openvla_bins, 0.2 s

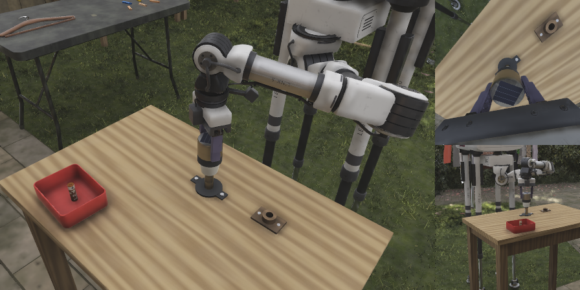R -17 5 832, -4 79 61, 37 58 -73, 57. Base. Camera 637, 4 -79 -61

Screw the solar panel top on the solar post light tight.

128 128 128 128 128 128 195 128 128 128
